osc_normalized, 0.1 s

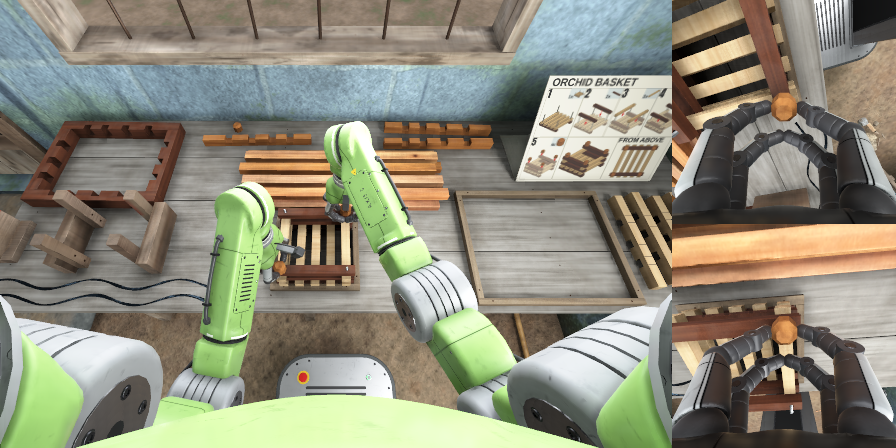R 499 -24 912, 0 0 -100, -5 -100 0, 24, tips 18 -19 146, 18 21 147, -18 6 142, -18 -6 142. L 361 150 912, 0 0 -100, -95 30 0, 24, tips 18 20 147, 18 -20 147, -18 -6 142, -18 6 142. Base. Head 0 62. Camera 97 0 1611, 47 0 -88, 0 -100 0

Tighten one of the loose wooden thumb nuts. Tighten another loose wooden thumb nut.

[0.010, 0.019, 0.000, -0.001, -0.005, -0.334, 0.85, 0.000, -0.010, 0.003, 0.000, 0.016, 0.006, 0.000, 0.012, 0.007, 0.000, -0.016, 0.006, 0.015, -0.017, 0.000, 0.000, 0.003, -0.333, 0.85, -0.001, 0.010, 0.003, 0.000, -0.013, 0.007, 0.000, -0.014, 0.004, 0.000, 0.014, 0.004, 0.000, 0.000, 0.000, 0.000, 0.000]
